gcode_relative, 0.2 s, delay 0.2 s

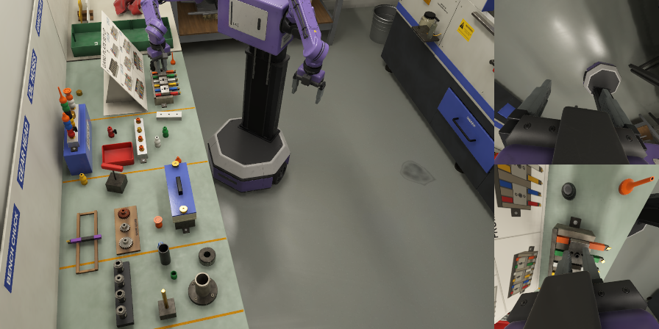R 423 -282 77, -1 0 -100, -93 36 1, 24. L 380 431 246, 0 0 -100, 0 -100 0, 94. Base. Camera 1646 858 1351, -57 -30 -76, -52 85 6

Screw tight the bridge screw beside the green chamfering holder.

T1 G91 G1 X0.0 Y-0.2 Z-0.3 A-0.5 B-0.1 C-24.6 S0.0
